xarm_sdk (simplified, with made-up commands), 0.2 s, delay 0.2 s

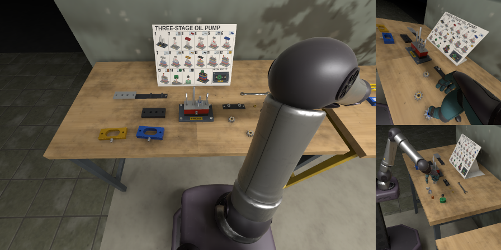R 401 -172 105, -15 24 -96, 84 54 1, 47, tips 15 16 124, 21 78 126, 5 77 126, -12 78 122, -28 79 109. Camera 13 154 594, 57 1 -82, 2 -100 0
arm.set_servo_cartesian([400.7, -172.3, 104.5, 179.6, -16.5, 123.0])
arm.set_gripper_position(413)
arm.move_thumb(15.2, 15.8, 124.3)
arm.move_index(20.8, 77.7, 125.7)
arm.move_middle(4.5, 77.3, 125.7)
arm.move_ring(-12.3, 77.8, 121.9)
arm.move_little(-27.7, 79.4, 109.2)

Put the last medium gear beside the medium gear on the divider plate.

arm.set_servo_cartesian([391.2, -198.8, 72.5, 179.8, -16.9, 122.9])
arm.set_gripper_position(416)
arm.move_thumb(15.3, 15.2, 124.3)
arm.move_index(20.8, 78.0, 125.6)
arm.move_middle(4.6, 77.7, 125.7)
arm.move_ring(-12.3, 78.0, 122.0)
arm.move_little(-27.8, 79.6, 109.2)
